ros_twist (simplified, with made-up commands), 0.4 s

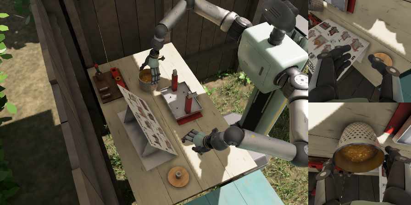R 594 -372 97, 34 9 -94, -28 96 -1, 123, tips 0 -71 146, 23 69 147, 0 70 147, -23 69 147. L 603 206 189, 23 -52 -82, -25 79 -57, 43, tips 0 31 145, 23 -30 147, 0 -30 147, -23 -30 147. Base. Camera 969 703 1366, -21 -55 -81, -92 40 -4

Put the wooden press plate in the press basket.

right_twist: {linear: {x: 0.000, y: 0.000, z: -0.007}, angular: {x: 0.00, y: 0.00, z: 0.00}}
right_gripper: {position: 0.118}
right_thumb: {thumb_x: 0.000, thumb_y: -0.004, thumb_z: -0.001}
right_index: {index_x: 0.000, index_y: -0.026, index_z: -0.001}
right_middle: {middle_x: 0.000, middle_y: -0.013, middle_z: -0.001}
right_ring: {ring_x: 0.000, ring_y: -0.024, ring_z: -0.001}
left_twist: {linear: {x: 0.000, y: 0.000, z: 0.000}, angular: {x: 0.00, y: 0.00, z: 0.00}}
left_gripper: {position: 0.043}
left_thumb: {thumb_x: 0.000, thumb_y: 0.000, thumb_z: 0.000}
left_index: {index_x: 0.000, index_y: 0.000, index_z: 0.000}
left_middle: {middle_x: 0.000, middle_y: 0.000, middle_z: 0.000}
left_ring: {ring_x: 0.000, ring_y: 0.000, ring_z: 0.000}
cmd_vel: {linear: {x: 0.000, y: 0.000}, angular: {z: 0.000}}
